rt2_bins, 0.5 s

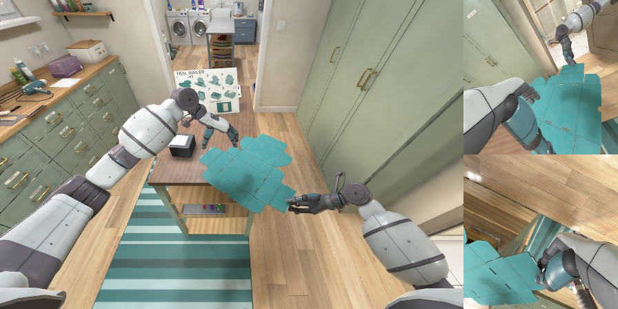R 461 -259 859, 14 98 -13, -4 -13 -99, 0, tips 21 48 153, 30 66 154, 5 67 154. L 665 55 1017, 0 1 -100, -15 99 1, 119, tips 21 14 152, 30 -130 153, 6 -130 155. Base. Head 0 47. Camera 111 -1 1546, 68 0 -73, 0 -100 0

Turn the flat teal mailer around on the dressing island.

0 177 101 129 129 128 199 255 128 128 128 128 128 128 128 128 128 128 128 128 128 128 128 0 128 128 128 128 128 128 128 128 128 128 128 128 128 128
